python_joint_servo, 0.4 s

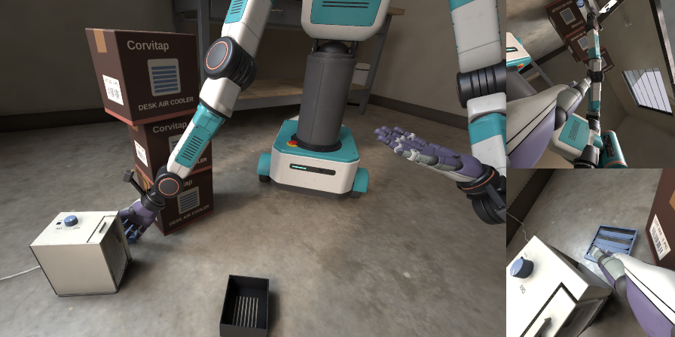R joints 62 3 117 27 -60 8 94, 567 -479 88, 83 -21 -52, -51 -65 -57, 26, tips 56 104 74, 27 140 93, 4 150 97, -17 142 93, -40 121 80. L joints 25 31 -20 69 151 -111 77, 420 187 456, 4 -35 93, 33 89 32, 27, tips 56 -104 74, 27 -141 92, 5 -150 97, -17 -142 92, -40 -121 80. Torso joints 8. Camera 919 -44 575, -85 -19 -49, -24 97 5
right.servo_j([1.086, 0.050, 2.042, 0.478, -1.054, 0.133, 1.642])
right.gripper.move(0.026)
right.move_thumb(0.056, 0.104, 0.074)
right.move_index(0.027, 0.140, 0.093)
right.move_middle(0.004, 0.150, 0.097)
right.move_ring(-0.017, 0.142, 0.093)
right.move_little(-0.040, 0.121, 0.080)
left.servo_j([0.440, 0.540, -0.350, 1.207, 2.629, -1.929, 1.342])
left.gripper.move(0.027)
left.move_thumb(0.056, -0.104, 0.074)
left.move_index(0.027, -0.141, 0.092)
left.move_middle(0.005, -0.150, 0.097)
left.move_ring(-0.017, -0.142, 0.092)
left.move_little(-0.040, -0.121, 0.080)
torso.move(0.008)

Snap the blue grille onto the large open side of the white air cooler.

right.servo_j([1.064, 0.017, 1.937, 0.524, -1.050, 0.100, 1.748])
right.move_index(0.027, 0.140, 0.092)
right.move_ring(-0.018, 0.142, 0.093)
left.move_thumb(0.055, -0.104, 0.074)
left.move_middle(0.005, -0.149, 0.098)
left.move_little(-0.040, -0.120, 0.080)
